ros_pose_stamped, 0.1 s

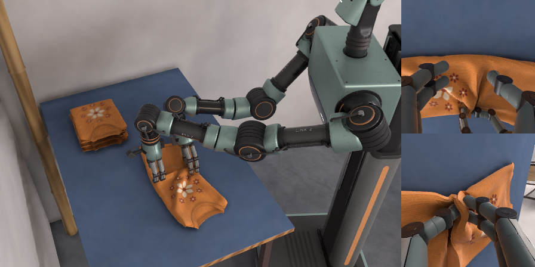R 528 13 33, -26 62 -74, -29 68 67, 2, tips 0 -18 144, 12 1 147, -12 1 146. L 659 69 90, -1 0 -100, 38 -93 0, 51, tips 0 35 146, 12 -33 147, -12 -34 147. Base. Camera 546 1078 1201, -3 -73 -68, -100 4 0
right_pose: {position: {x: 0.5284, y: 0.0125, z: 0.0333}, orientation: {x: 0.184, y: -0.914, z: -0.354, w: 0.071}}
right_gripper: {position: 0.0017}
right_thumb: {thumb_x: 0.0000, thumb_y: -0.0176, thumb_z: 0.1437}
right_index: {index_x: 0.0115, index_y: 0.0009, index_z: 0.1469}
right_middle: {middle_x: -0.0115, middle_y: 0.0014, middle_z: 0.1456}
left_pose: {position: {x: 0.6589, y: 0.0689, z: 0.0903}, orientation: {x: -0.981, y: -0.194, z: 0.004, w: 0.001}}
left_gripper: {position: 0.0513}
left_thumb: {thumb_x: 0.0000, thumb_y: 0.0348, thumb_z: 0.1458}
left_index: {index_x: 0.0115, index_y: -0.0335, index_z: 0.1465}
left_middle: {middle_x: -0.0115, middle_y: -0.0339, middle_z: 0.1467}
base: {forward: 0.0000, left: 0.0000, turn_left: 0.000}

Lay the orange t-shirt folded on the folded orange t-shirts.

right_pose: {position: {x: 0.5282, y: 0.0124, z: 0.0334}, orientation: {x: 0.184, y: -0.914, z: -0.355, w: 0.071}}
right_gripper: {position: 0.0000}
right_thumb: {thumb_x: 0.0000, thumb_y: 0.0084, thumb_z: 0.1300}
right_index: {index_x: 0.0115, index_y: -0.0220, index_z: 0.1320}
right_middle: {middle_x: -0.0115, middle_y: -0.0192, middle_z: 0.1329}
left_pose: {position: {x: 0.6571, y: 0.0687, z: 0.0796}, orientation: {x: -0.981, y: -0.194, z: 0.004, w: 0.001}}
left_gripper: {position: 0.0517}
left_thumb: {thumb_x: 0.0000, thumb_y: 0.0349, thumb_z: 0.1458}
left_index: {index_x: 0.0115, index_y: -0.0336, index_z: 0.1465}
left_middle: {middle_x: -0.0115, middle_y: -0.0340, middle_z: 0.1466}
base: {forward: 0.0000, left: -0.0001, turn_left: 0.000}
